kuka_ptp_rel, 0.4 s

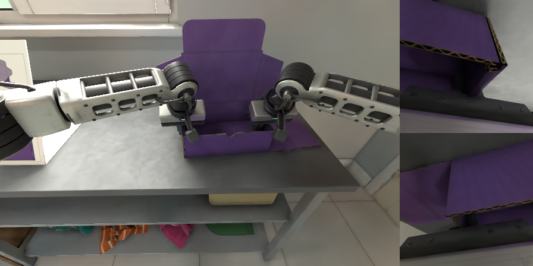R joints 76 57 -76 107 -116 79 -127, 513 -259 19, 42 -2 -91, 4 100 0, 3. L joints 88 8 -90 80 -114 81 -109, 537 -30 22, 41 -2 -91, 5 100 0, 10. Torso joints 222. Base. Head -9 40. Camera 121 -13 355, 76 -12 -64, -16 -99 0

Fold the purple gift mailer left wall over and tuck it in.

R: PTP_REL {A1 0.05, A2 0.14, A3 0.03, A4 0.27, A5 -0.10, A6 0.08, A7 0.10}
R: GRIP(25.7)
L: PTP_REL {A1 2.18, A2 -0.01, A3 1.27, A4 0.53, A5 1.66, A6 2.17, A7 -0.34}
L: GRIP(0.0)
